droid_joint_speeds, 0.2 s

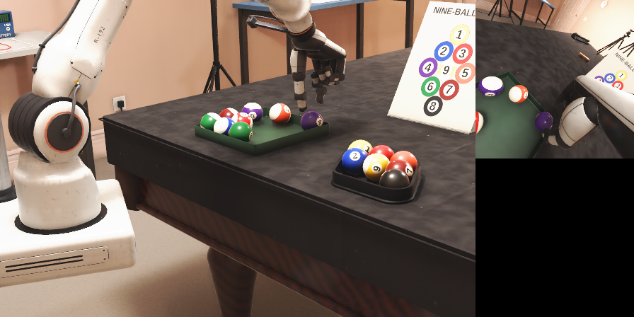R joints -25 29 85 8 37 -36, 690 357 92, -1 0 -100, 77 64 -1, 39, tips 22 25 177, 22 108 178, 9 62 105, -14 57 94, -30 55 85. Torso joints 405. Camera 96 -1301 534, 22 92 -32, 97 -25 -5

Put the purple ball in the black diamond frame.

[0.01, 0.03, 0.04, 0.06, -0.07, -0.03, 0.72, 0.000, 0.000, 0.000, 0.000, 0.000, 0.000, 0.000, 0.000, 0.000, 0.000, 0.000, 0.000, 0.000, 0.000, 0.000, 0.000]
